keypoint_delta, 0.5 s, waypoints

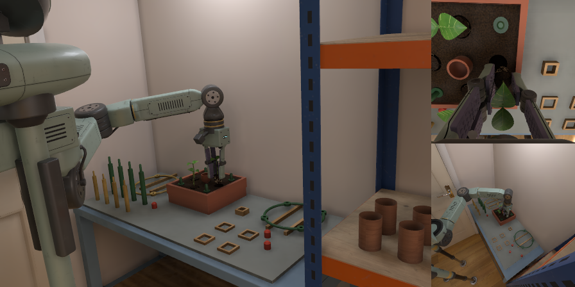R -25 423 1251, 0 100 -1, 75 -1 -66, 23. Base. Camera 543, -2 25 97, 100 7 0

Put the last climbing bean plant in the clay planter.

R501509512503499500495500505 B500500500
